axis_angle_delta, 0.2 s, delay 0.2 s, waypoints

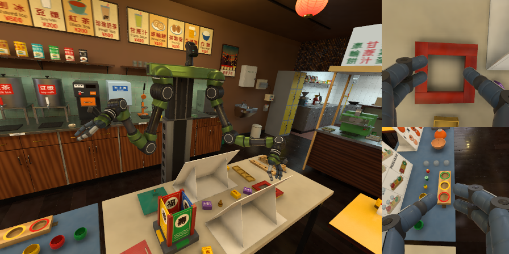R 268 -681 413, 9 -82 -56, -99 -10 0, 20, tips 0 -19 146, 12 18 146, -12 18 146. L 632 362 123, 35 -8 -93, -4 -100 6, 46, tips 0 32 145, 12 -31 147, -12 -31 146. Base. Camera 1111 -590 722, -82 49 -31, 49 87 7

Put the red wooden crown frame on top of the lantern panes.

right position: 0.0 -0.1 0.0; rotation: -0.32 -0.59 0.74 0.4; gripper: 1.8; thumb: 0.0 0.0 0.0; index: 0.0 0.0 0.0; middle: 0.0 -0.1 0.0
left position: -2.5 4.6 -5.6; rotation: 0.68 0.49 0.54 5.0; gripper: 4.6; thumb: 0.0 0.1 0.0; index: 0.0 0.0 0.0; middle: 0.0 0.0 0.0
base: 0.0 0.0 0.0
